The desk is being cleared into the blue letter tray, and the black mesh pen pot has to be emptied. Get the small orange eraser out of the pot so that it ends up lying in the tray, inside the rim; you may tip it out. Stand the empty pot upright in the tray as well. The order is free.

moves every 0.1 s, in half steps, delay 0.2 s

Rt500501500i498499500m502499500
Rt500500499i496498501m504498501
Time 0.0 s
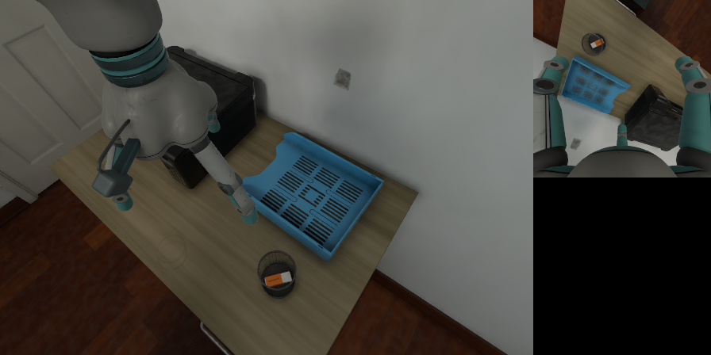C556 R470587306500600500421500562184t500395679i591552679m409552679e433510205

Ri485491505m515491505
Rt500501499i485491505m515491505
Rt500503500i485491504m515491504
Rt500504500i485491503m515491503
Rt500505500i485491502m515491502
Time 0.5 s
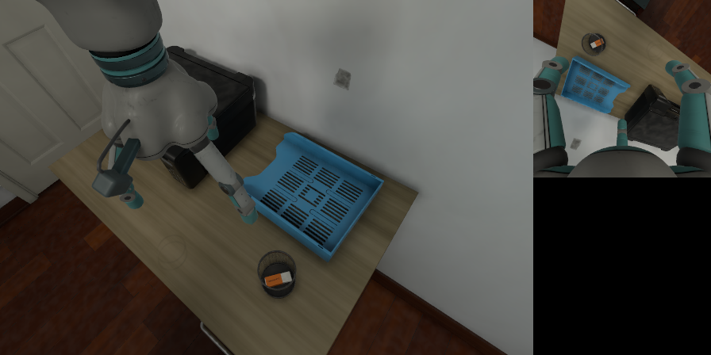C556 R470587306500600500421500562169t500396678i577544684m423544684e433510205

Rt500506501i485491502m515491502
Ri485491501m515491501
Ri485491500m515491500
Ri485491499m515491499
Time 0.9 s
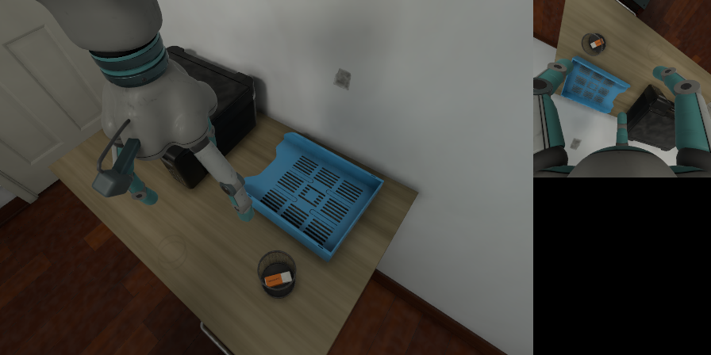C556 R470587306500600500421500562133t500403679i557533686m443533686e433510205

Rt500498500i485492498m515492498
Rt500497499i485492497m515492497
Rt500496499i491495498m509495498
R499504499496494499500t500496500i492495498m508495498
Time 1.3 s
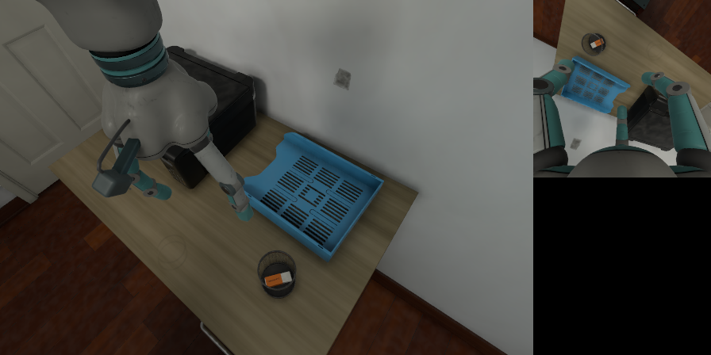C556 R470587306500600500421500562106t500402679i539522685m461522685e433510205

R497512497489486498500t500498500i493496498m507496498
R497520494483480498500t500498500i494496498m506496498
R496524493479476496500i495498498m505498498
R494530492477474495500i497498498m503498498
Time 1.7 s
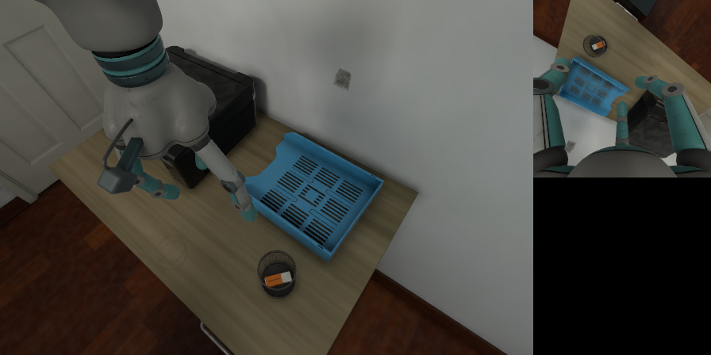C556 R469589305502600493416505554094t500398679i530517682m470517682e433512209

R494536492476472494500i497499498m503499498
R494538492477472495500i498499498m502499498
R494540492477474495500i498499499m502499499
R497542492477474495500
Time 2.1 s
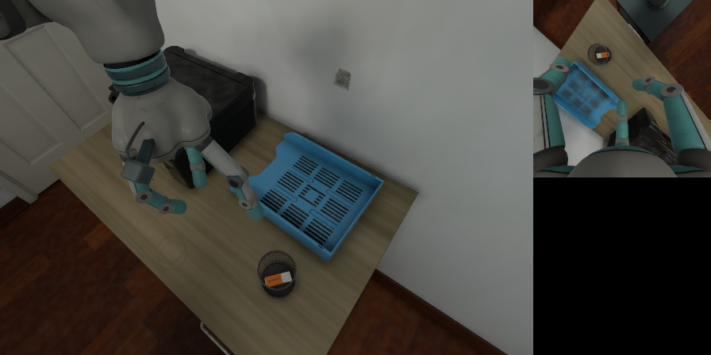C556 R468597303509597476407516533089t500397678i526515680m474515680e432516217

R497546492477472495500
R495548490477472495500
R497548492476474494500
R497550492477474492500
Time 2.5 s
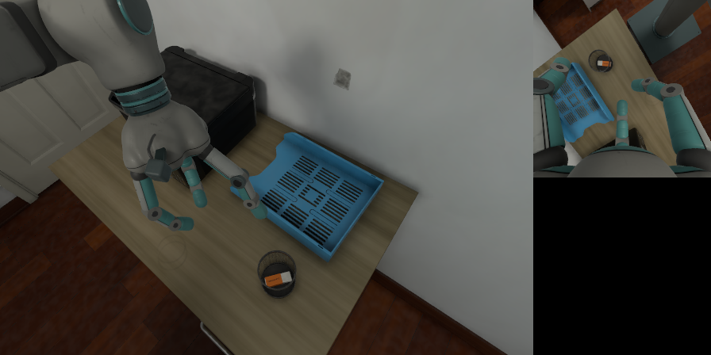C556 R468607300519591462403524509087t500397678i525515679m475515679e430522224

R497550492479472494500
R498550490477472495500
R498552490477472495500
R500552492477472495500
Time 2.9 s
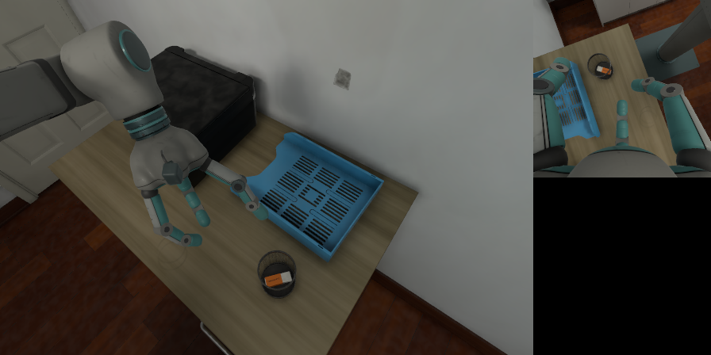C556 R467617298532582452405527484087t500397678i525515679m475515679e427528231

R500550492477474495500
R501548490477474495500
R501548490477472495500
R500548492479472494500
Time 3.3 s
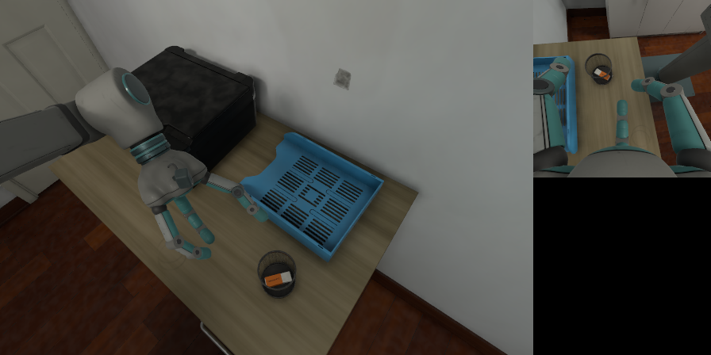C556 R468628296545571446412526460087t500397678i525515679m475515679e424534236

R501546490479474494500
R501542490477472495500
R503540491477472495500
R504536493479472496500
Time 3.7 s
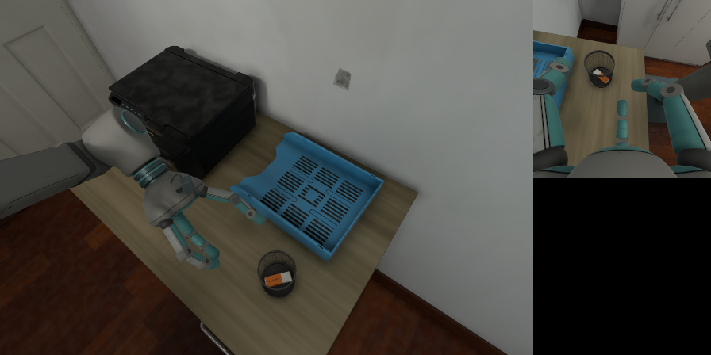C556 R469638294559559446424520438087t500397678i525515679m475515679e420540240

R505536491477472495500
R505528491477474495500
R505526491477474495500
R507522493480474495500
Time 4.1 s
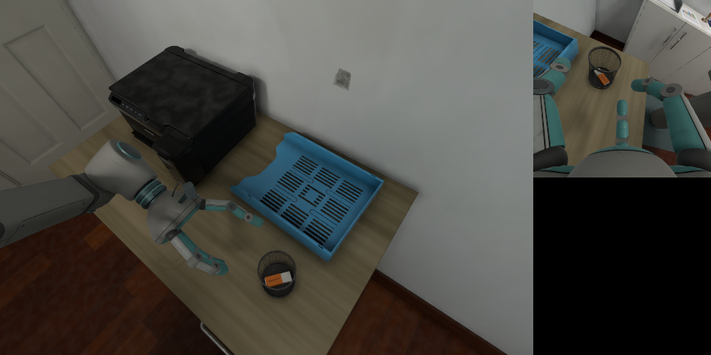C556 R470645292572548450439509421087t500397678i525515679m475515679e417545243

R505516494483478495500
R503508497489486498500
R501504499
R501500499500498500500
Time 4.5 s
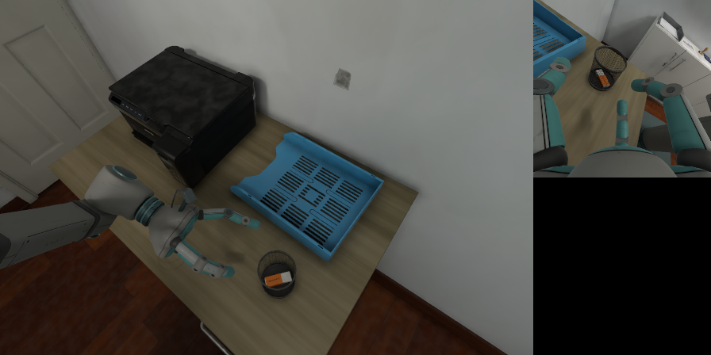C556 R472649292581539456452500412087t500397678i525515679m475515679e415547243

hold
hold
R507504496
R521512487
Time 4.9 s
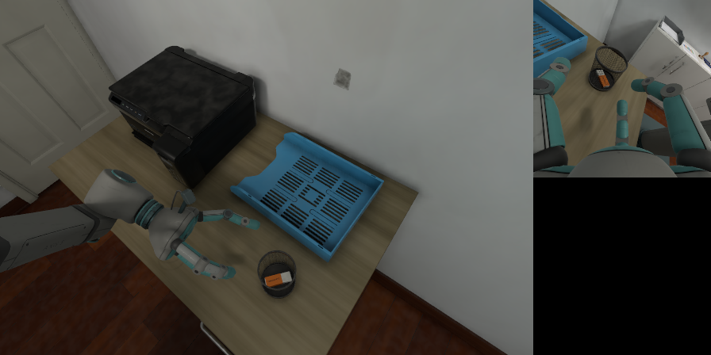C556 R472649291581539457453500412087t500397678i525515679m475515679e415547243

R537522478
R550530473
R551532471
R547528476
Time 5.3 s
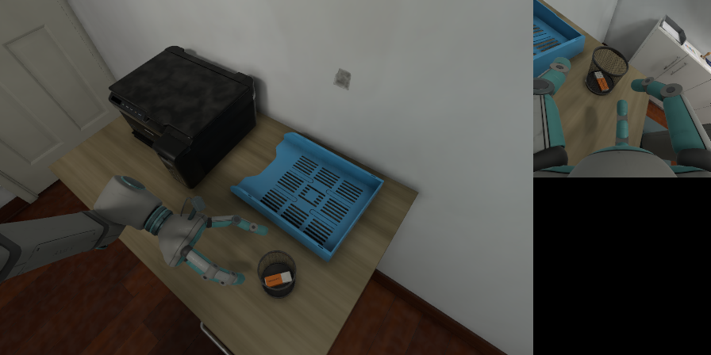C556 R479653287581539457453500412087t500397678i525515679m475515679e419547243

R543524480
R539520485
R528516491
R520510494
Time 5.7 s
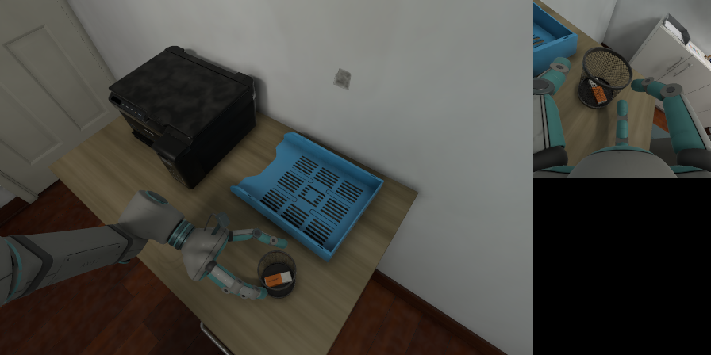C556 R488659283581539457453500412087t500397678i525515679m475515679e423548243

R511506497
hold
hold
R500498500t500502500i498499500m502499500
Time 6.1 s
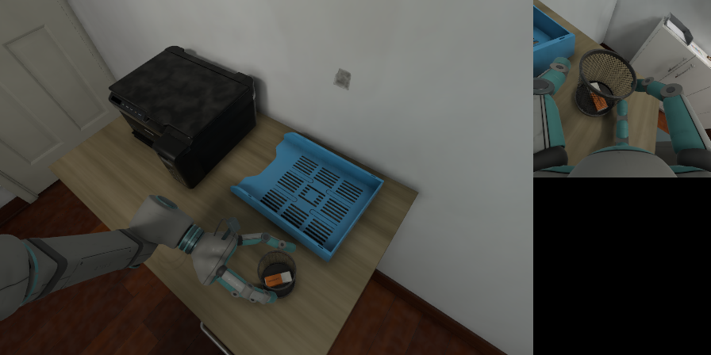C556 R492661282581539457453500412087t500397678i525515679m475515679e425549244

Rt500513504i496498500m504498500
Rt500514504i496498500m504498500
Rt500512503
Rt500507501
Rt500505500
